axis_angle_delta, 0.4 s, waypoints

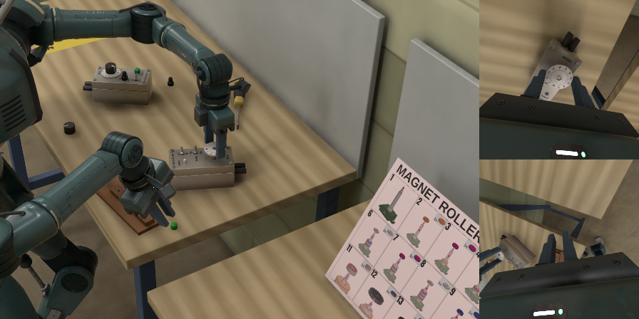R 463 -197 146, 32 18 -93, -39 -87 -30, 15. L 531 95 106, 0 0 -100, 53 -85 0, 51. Base. Camera 687 -1362 1247, -5 78 -63, 100 8 2

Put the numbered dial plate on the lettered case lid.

left position: -0.2 0.0 -1.1; gripper: 4.8
base: 0.0 0.0 0.0
